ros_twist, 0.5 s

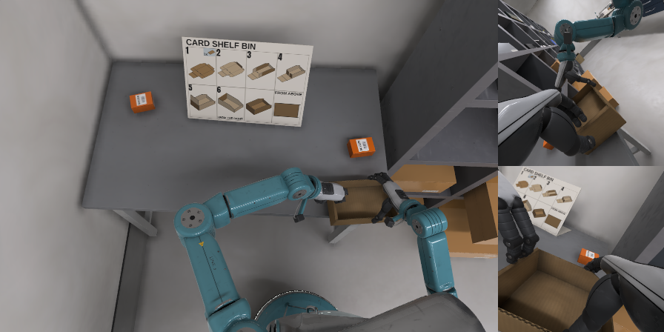R 500 -123 65, 2 36 -93, 100 4 4, 96, tips 17 -24 116, 23 115 118, 5 117 119. L 472 22 96, 7 -13 -99, -19 97 -14, 29, tips 15 -25 124, 21 -69 125, 4 -69 125. Base. Camera 141 238 1167, 37 4 -93, 9 -100 -1

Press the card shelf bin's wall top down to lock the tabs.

right_twist: {linear: {x: 0.000, y: 0.000, z: 0.000}, angular: {x: 0.00, y: 0.00, z: 0.00}}
right_gripper: {position: 0.096}
right_thumb: {thumb_x: 0.000, thumb_y: 0.000, thumb_z: 0.000}
right_index: {index_x: 0.000, index_y: 0.000, index_z: 0.000}
right_middle: {middle_x: 0.000, middle_y: 0.000, middle_z: 0.000}
left_twist: {linear: {x: -0.001, y: 0.003, z: -0.016}, angular: {x: 0.00, y: 0.01, z: 0.00}}
left_gripper: {position: 0.029}
left_thumb: {thumb_x: 0.000, thumb_y: 0.000, thumb_z: 0.000}
left_index: {index_x: 0.000, index_y: 0.000, index_z: 0.000}
left_middle: {middle_x: 0.000, middle_y: 0.000, middle_z: 0.000}
cmd_vel: {linear: {x: 0.000, y: 0.000}, angular: {z: 0.000}}
